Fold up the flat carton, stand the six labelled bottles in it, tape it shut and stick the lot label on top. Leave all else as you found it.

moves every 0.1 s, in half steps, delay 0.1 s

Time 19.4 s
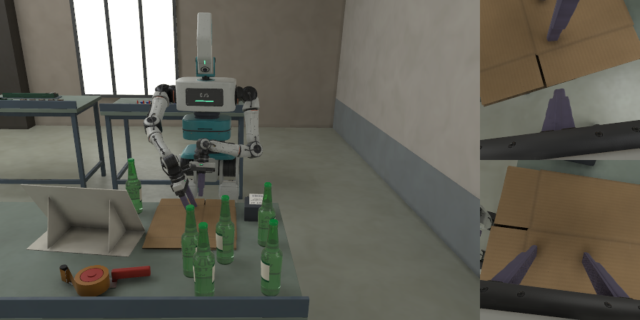C520 R450707646536593501501500400096e393620708 L453707690496594466401500513000e522661743

L501516486
L501514482
L499508478
L499504478
L499500478
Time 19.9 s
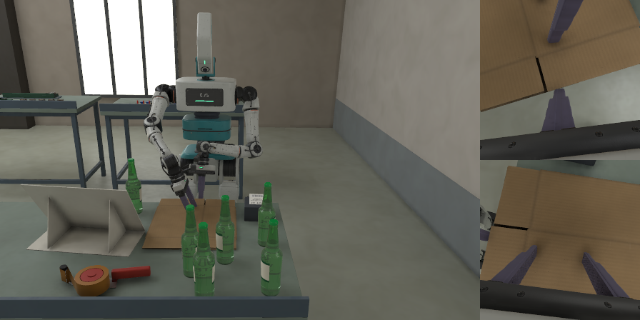C520 R450707646536593501501500400096e393620708 L453710687496594466401500513000e522661743

L502498476
L501494478
L501490480
L501486480
L501480480
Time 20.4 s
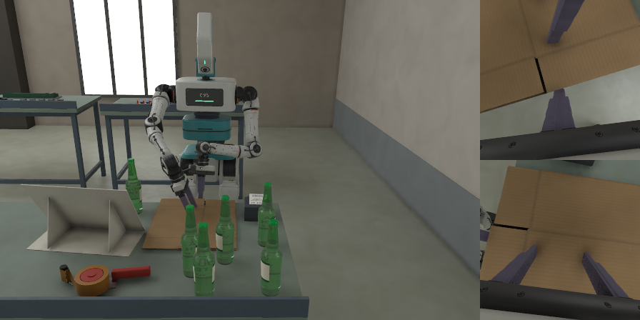C520 R450707645537593500501500400096e394620708 L453709686496595468401500513000e521660741

L500470476
L500460470492500501500
L501452462480500503500
L501450456466498504500
L501464448456498505500
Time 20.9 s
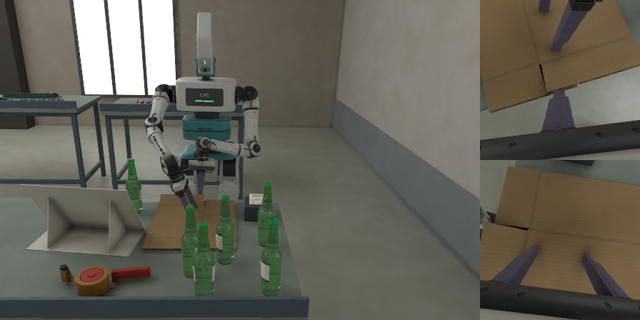C520 R450707645537593500501500400095e394620708 L453700682495592460401501513000e522659740

L501482448453500507500
L503510460462500505500e535504520
L502534474476500502500
L502542476488500501500
L502542474
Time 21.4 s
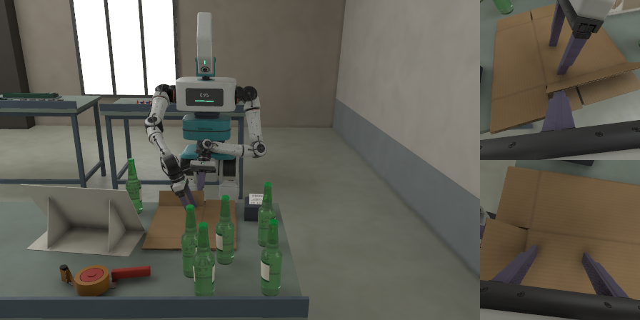C520 R450707645537593500501500400095e394620708 L453701674492575435401500512000e528661744

L504542476
R497530510500500504500 L503540482
R493512512501498510500 L503544478
R487486513501498520500e479472489 L502536476
R477444512498500532500e475442480
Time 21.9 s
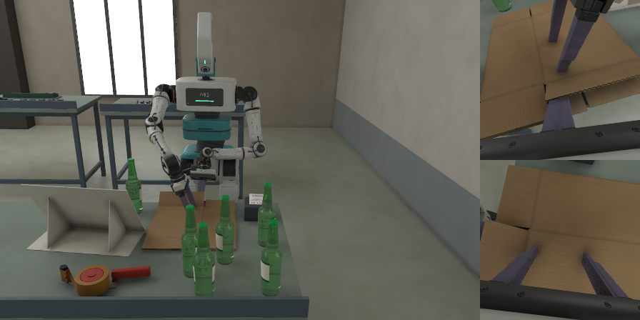C520 R449706646532595501502501400096e393618707 L453708670492573433401500512000e527661745

R467406508497500538500e481420479
R448412525500500534500e461426485
R429434543500502524500e422440499
R414466556e391462515
R412490564502500498500e380478528
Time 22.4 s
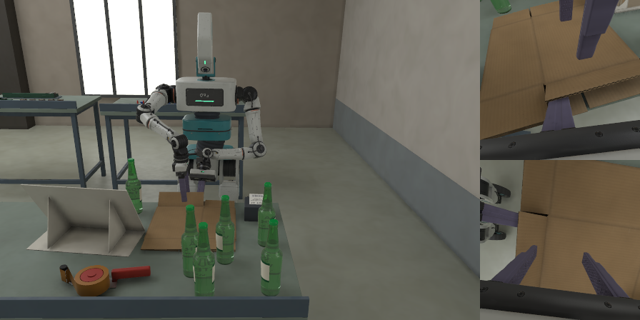C520 R436687654505600498501498400096e376601705 L453708670491573432401500512000e528661745

R413506568504500494500
R422518563505500492500
R449546541 L506526498504500498500
R479568517502500498500
R496566504502500498500
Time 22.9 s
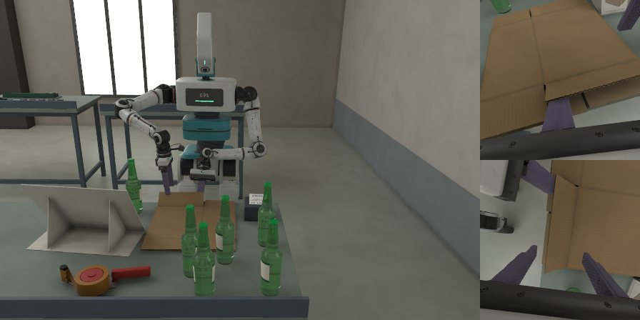C520 R417693669510600500501499400096e356604714 L453708670491573432401500512000e528661745

R500546500
R500524498
hold
hold
hold
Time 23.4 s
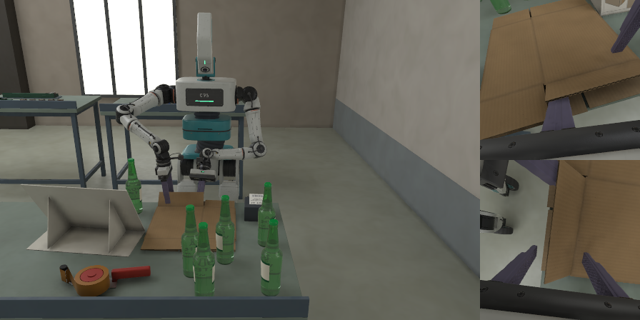C520 R417701670510599500501500400096e357607714 L453708670491573432401499512000e528661745

hold
hold
R500502496
R500504496
R500504496
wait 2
R499500492
R499498482
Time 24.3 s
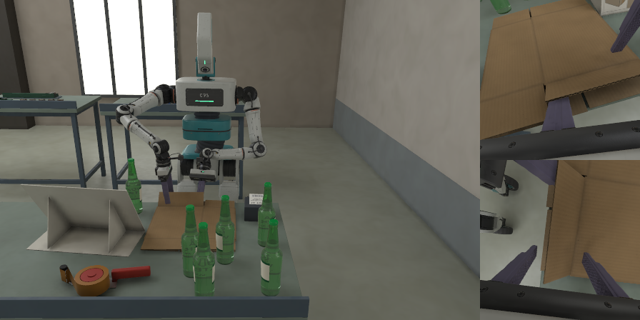C520 R417701669510599500501500400096e357607714 L453708670491573432401499512000e528661745

R498494472500498500500e513490491
R498488464
R501482462
R500480466
R500492466
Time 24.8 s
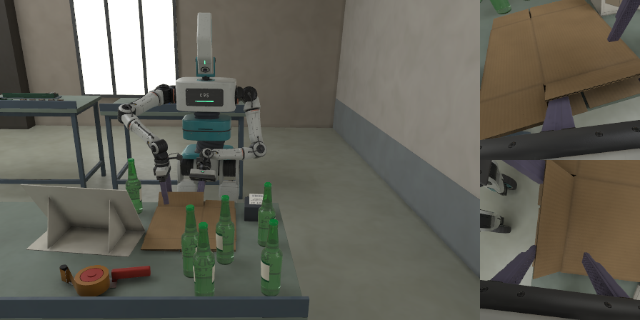C520 R417698662510599501502500400097e361605712 L453708669491573432401499512000e528661745

R500510470
R499518478
R499520484
hold
R501508490
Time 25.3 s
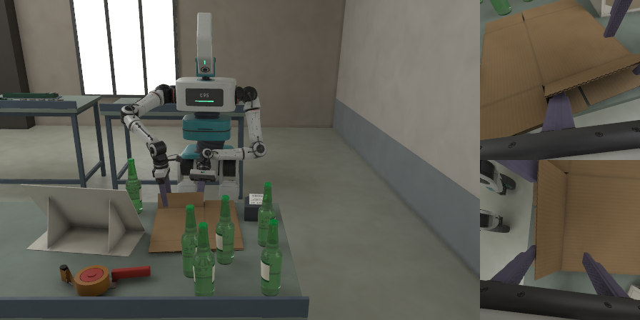C520 R417699658510599502502501400097e364607711 L453708669491572431401499512000e528661745

hold
hold
R501502492498502500460 L505528508
R501504492498500500460 L505530508
R505508486498488500460
R505512480498478500500 L505532508
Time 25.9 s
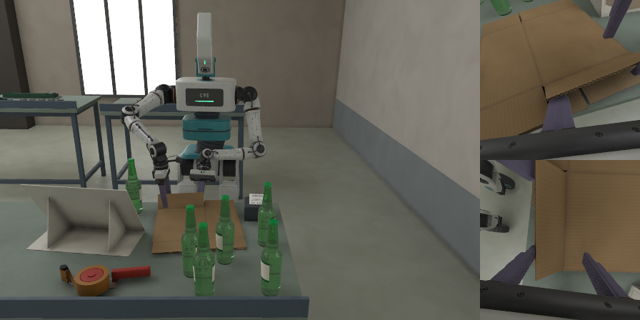C520 R417700658510599501503501400097e365607711 L453708668491572431401499512000e528661745

R503512482498484500460
R501508486496494500460
R501508488496500500460
R501506490498502500460
R499508490498502500470
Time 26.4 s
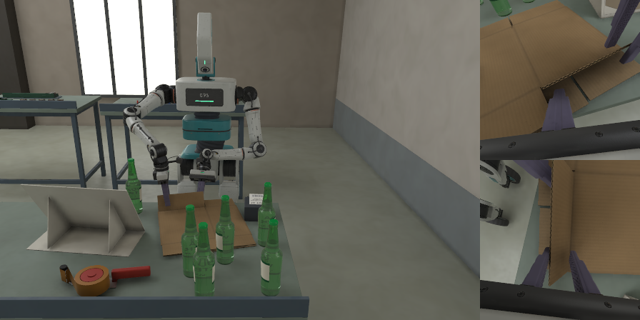C520 R418701656511599502515501401030e367609710 L453708668491572431401499512000e527661745

hold
hold
hold
hold
R497516508
R499504508
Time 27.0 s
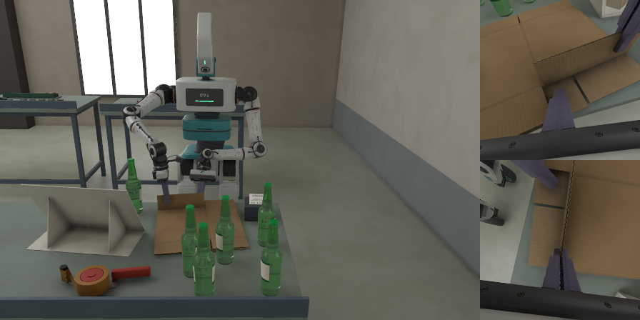C520 R418699654511599499515497401003e366608710 L453708668491571431401500512000e528661745

R501486508
R509458509
R517434509e498464494
R527430510e503460492
R537432511e513464489
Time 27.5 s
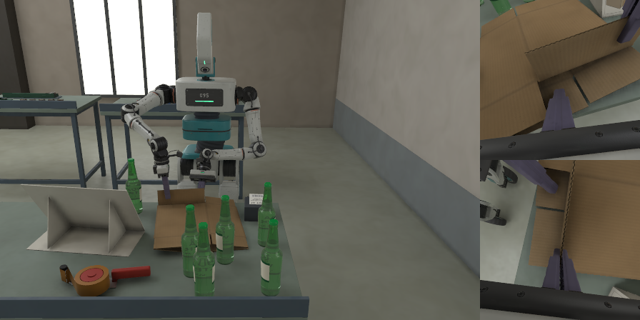C520 R419691655510599499514498401003e365603710 L453708668491572431401500512000e528661745

R547434511e521468487
R557438512
R565448512
R571456515
R579464515
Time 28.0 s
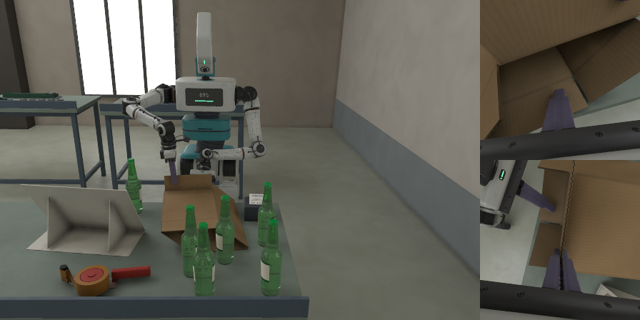C520 R429673656510599500514499401003e369595707 L453708668492572431401500512000e528661745

R583474516
R585486516e559490484
R585498514e563492488
R581508513 L499532510
R567518511 L491532507
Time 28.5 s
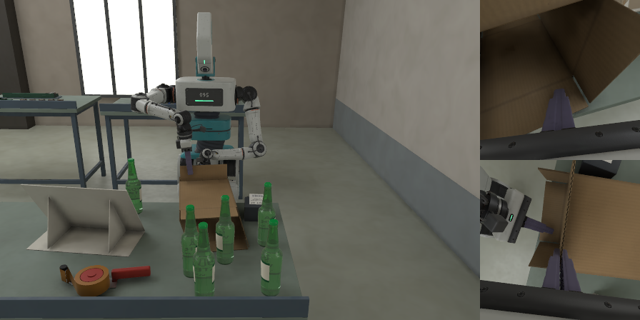C520 R448663659510599500514499401003e382589704 L453708668492572431401500512000e528661745

R528522504 L478532507
R484524497 L460532503
R462524493 L444534502
R456524493 L438534500e455496487
R460524495 L438534500e457494487
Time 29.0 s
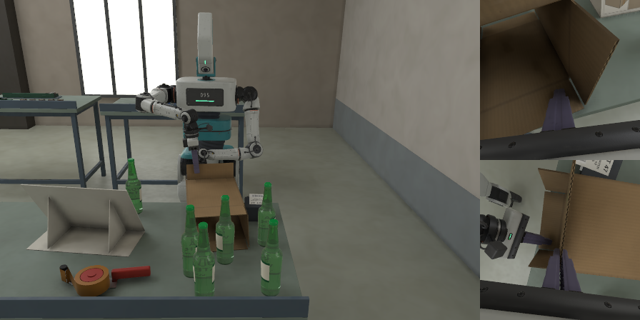C520 R452662660510599500515498401003e385590703 L449708668494572431401502510000e521661744

R462522495 L440534500
R472518498 L454534501
R480516501 L462534503
R490514501
hold
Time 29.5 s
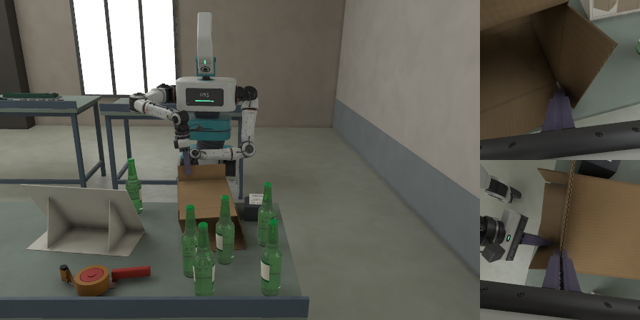C520 R443663658511599499515498401003e377590705 L439708666495572431401503510000e511660741

L482532507
hold
R504514504
R512512505 L484532507
R526510508
R540510509
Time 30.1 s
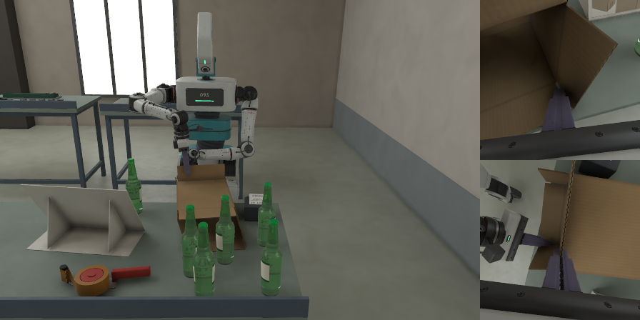C520 R444663658511599500515498401003e378590704 L438708666495572431401502510000e511660741

R547512511 L485530507
R544516509 L491522509
R534518508 L497508512
R518518505 L513486519
L532464528508500503500
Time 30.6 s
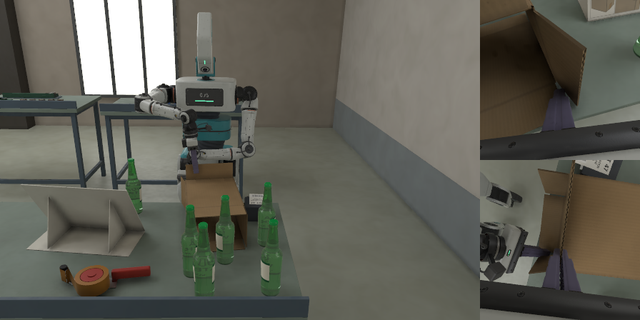C520 R453662660511599501515499401003e386590703 L439708667493573432401501511000e514661742

R504518502 L559462544508494501500
L584480562510488499500e564510530
Re504500500 L598494561506490500500e584506538
L605500549500498500500e603496545
L610504539494504500500e619482552
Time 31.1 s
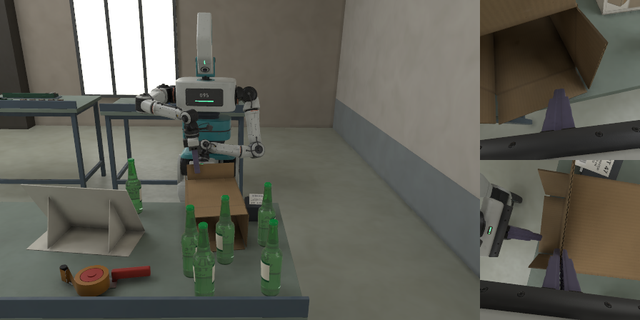C520 R454662660511599501515499401003e386589703 L459701680496577436400500506000e534662750

L610506531490508499500e627468555
L611508523484508501500e628452559
L609508517478508503500e624436564
L610508509472508502500e610426567
L605508495464506504500e584430562
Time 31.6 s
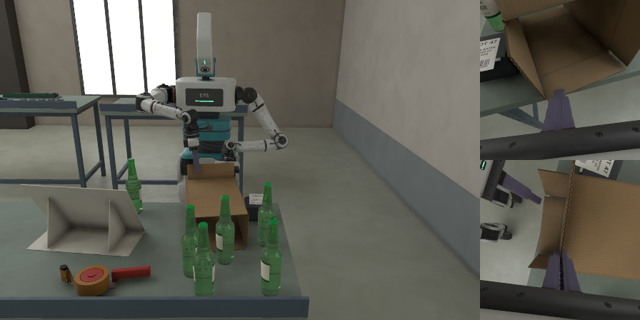C520 R454662660511599501515499401003e386589703 L489702687490566425401500513000e568647767

L577510459458500505500
L543510429456494505500
L517508423468494504500
L505506430480496503500
L500504434488498501500
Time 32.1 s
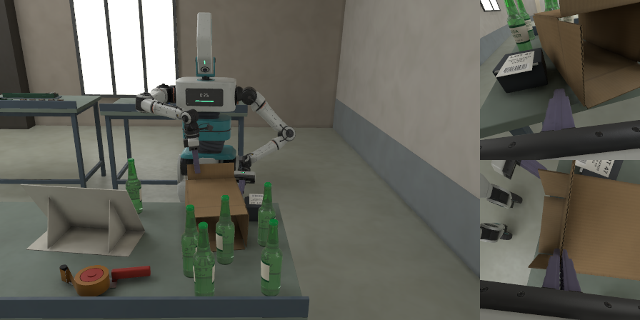C520 R454662660511599501515499401003e386589703 L504704676489538408401500512000e570646772

L498504442492500499500
L499502454e486510473
L500502468498500502500e491504479
L499502484
L500502494500500500500
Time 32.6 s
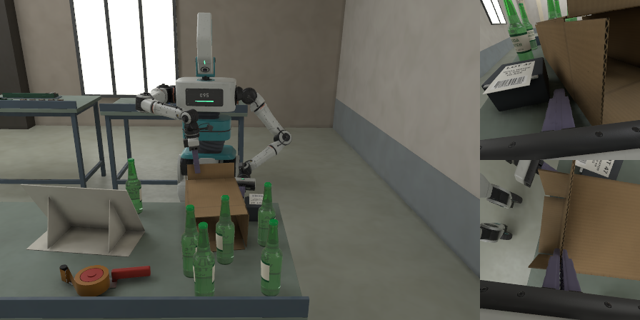C520 R454662660511599501515499401003e386589703 L503704662489531406401500512000e564650766

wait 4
L500502500
hold
L500502500
L500502500
hold
hold
R500516502 L494502496500498500500
R500514502 L488502493
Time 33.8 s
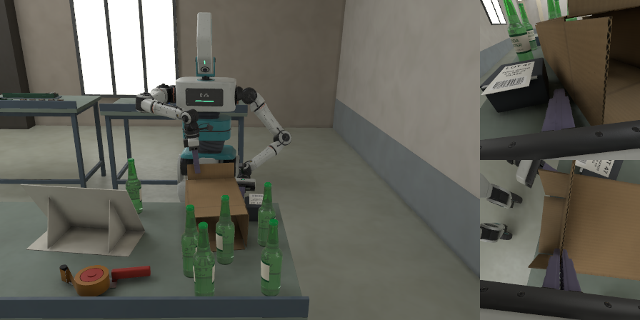C520 R454662660511599501515499401003e386589703 L503704661489531406401500512000e564651766

R494514502502504500500 L477502488500498500500
R488512499 L467502488
R484514499502506500500 L461502487
R484514499502506500500 L449502489
R482518499502506500500 L443502488
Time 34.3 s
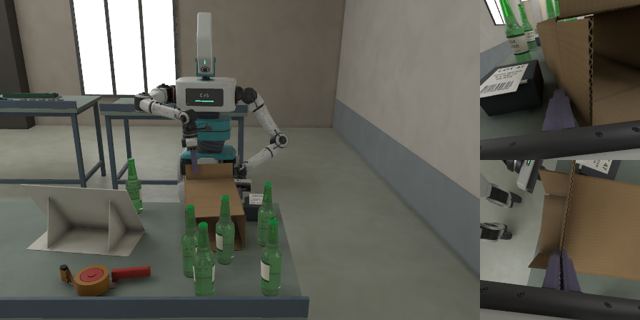C520 R452662659511599500513499401003e384589703 L498705658492530405400501509000e559655764

R480520497502506500500 L443502488
R480524497502506500500 L443500490e467514480
R478526497502506500500 L447500490e469512480
R482526497504506500500 L455498491e473510486
R486524497504506500500 L468498496e483506491
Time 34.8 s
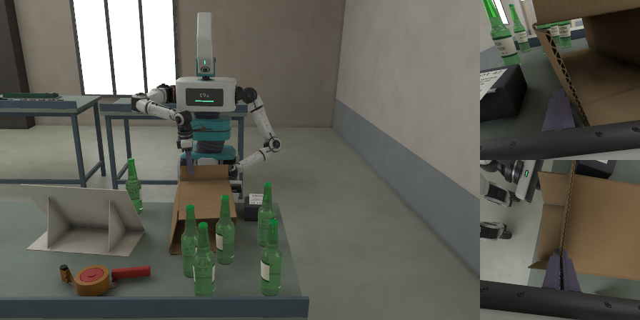C520 R446663658511599500511499401003e380590704 L486705655492531405400501509000e549659760

R492520499502506500500 L489496509502502502500
R496518502 L508494525
R504522502 L527496544504500500500
R514526503 L544498557508500499500
R524534504 L549496571512500499500
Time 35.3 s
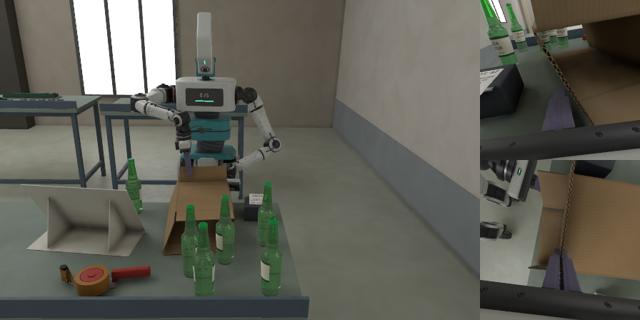C520 R445664658511599500510499400003e380590704 L485704660491532406400500510000e551658762

R532540506 L551490582514500499500e567460541
R532544506 L550486588516500497500e570450539
R530544504 L548484589518500497500e566446536
R520540503 L537486573514500499500e550454527
R512534503 L525492548510500499500e531466518
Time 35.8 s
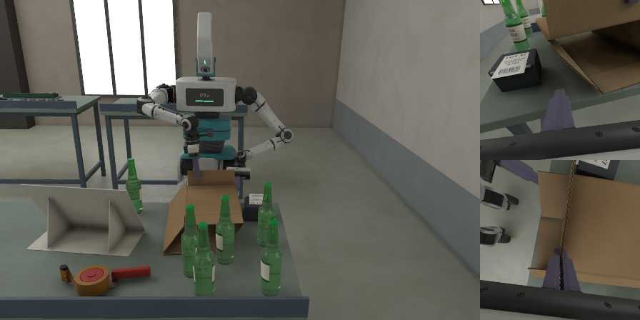C520 R455670658511599500509499400003e388594703 L499701683491546412401500510000e570646774

L513496523e513482509
R498514504
hold
hold
R496508500502502500500 L499484490508498507540
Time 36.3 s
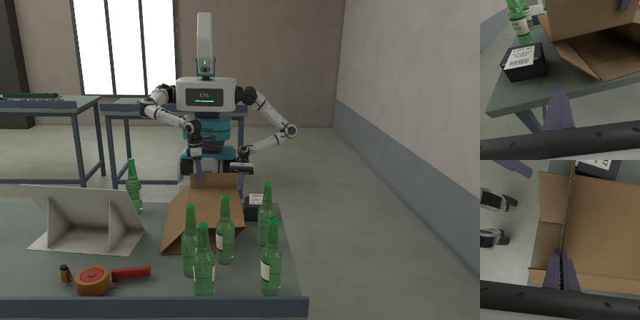C520 R457673659511599500509499400003e390595703 L503699690491550414401500510000e574642776

R498504498500500500500 L495464480515494513540
L490444467527486518540
R500504498 L483426459535480520540e487506429
L467418458525474512537e446542412
L456424461512470497500e396574405
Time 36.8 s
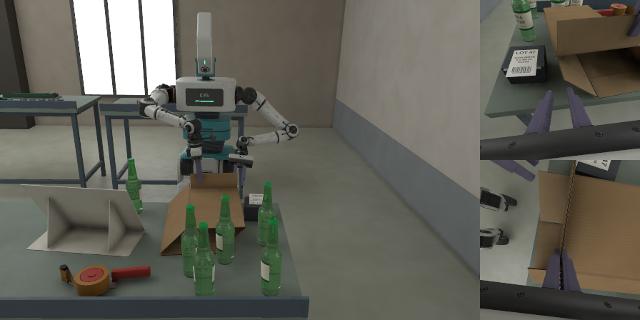C520 R457673658511599499509498400003e390595703 L501687683492564423401487499039e574641766

L448436464491472483500e373574417
L448446466472478474500e382554440
L456456475458488475500e420532469
L463468482451500479500e462516491
L469476486451510485500e498504504
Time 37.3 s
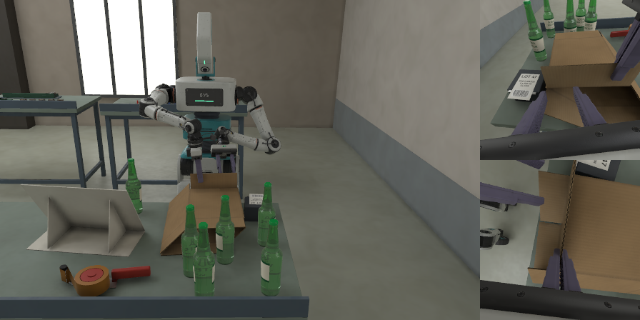C520 R457673658511599499509498400003e390595703 L487669673518547414402499479056e545657748

L473480490453516489500e517496509
L480484493464516494500
L484488495476512498500
L492492497488508499500
hold
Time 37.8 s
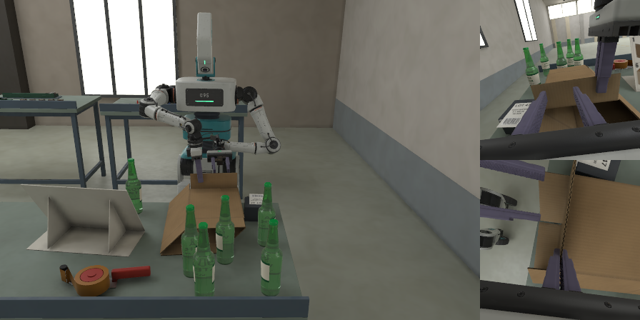C520 R457673658511599499509498400003e390595703 L481664671510515402401500490056e548656749

L500500498500500500500
L500502498
hold
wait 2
R496504500
R488496499
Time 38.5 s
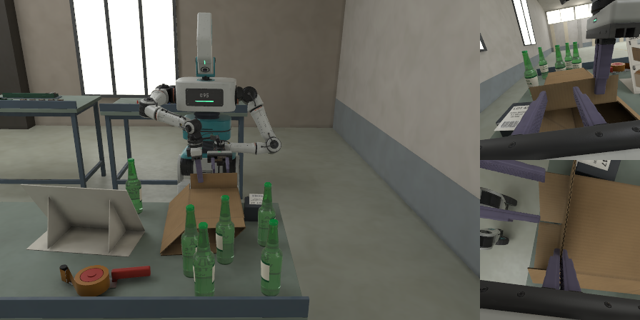C520 R457673658511599499509498400003e390595703 L481664671509514401400500491056e549656749

R474488498
R458478497
R444472496
R434472494e447480507
R430476493e447480511 L498500498
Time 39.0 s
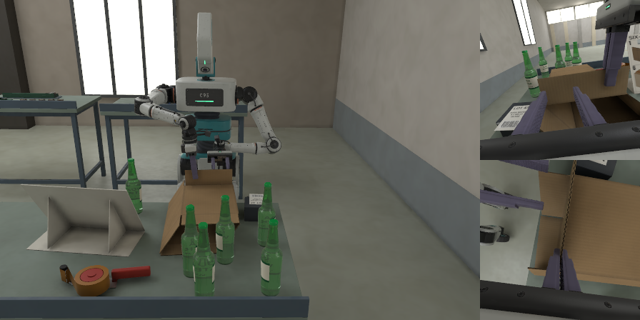C520 R450667657511599499509498400003e383592704 L481664671509514401400500491056e549656749

R428484495e445490512 L489502491
R432492495e451496513 L479508483498500500500
R444498496e459496513 L470522474496500500500
R460502499 L468538472496500500500
R480504501 L480554475496500500500
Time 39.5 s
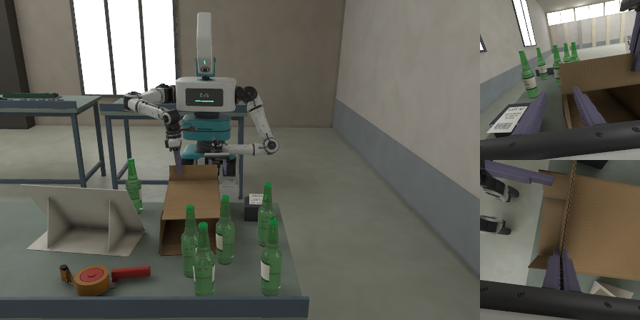C520 R433662656511599499509497400003e370589707 L476667668509512401400500491056e544657747

L495562480496500500500
R498504502 L504550470496502500500e493504489
L505530454e495498478
L506514444e494494476
L506506446e491490477
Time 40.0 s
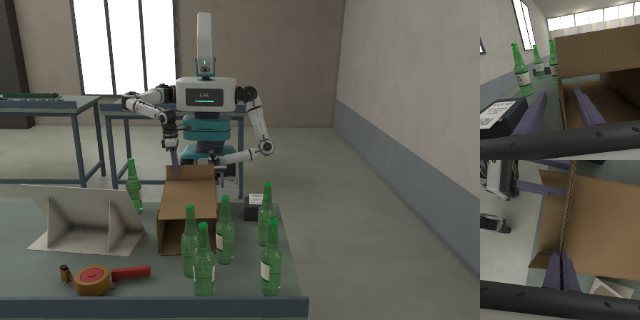C520 R430662655511599499509498400003e368589707 L475680657509508401400500491056e539658744

L505502458
L502502474
L501500486
hold
hold
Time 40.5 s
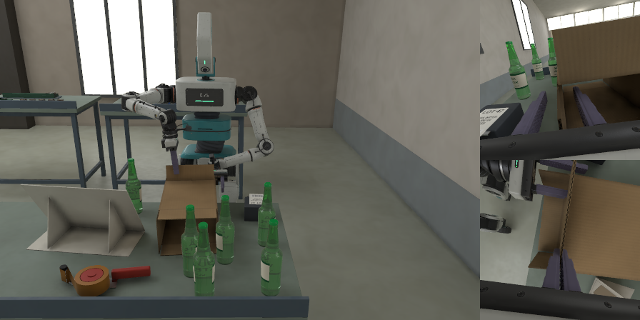C520 R430662655511599499509498400003e368589707 L475680649509508401400500491056e538656741

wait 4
L498500502
hold
hold
hold
L500502502500500500460
L500502504500500500460
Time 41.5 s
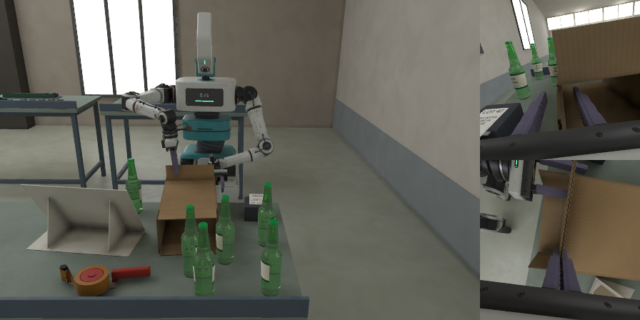C520 R430662655511599499509498400003e368589707 L475680649509509401400500491056e538656741

L500500504500500500460
L500498502500500500460
L500500500500500500472
hold
hold
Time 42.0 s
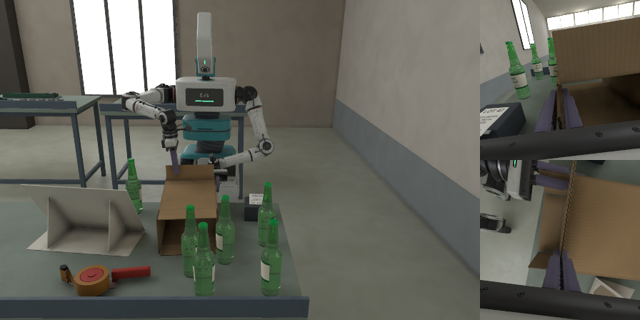C520 R430662655511599499509498400003e368589707 L475680650509509401400500491003e538657741

L500500498
R500494502 L500492500
R500480502 L500478500502500502500
R504446500 L504446500510500503500
R508416499 L510418501518502503500e529476480
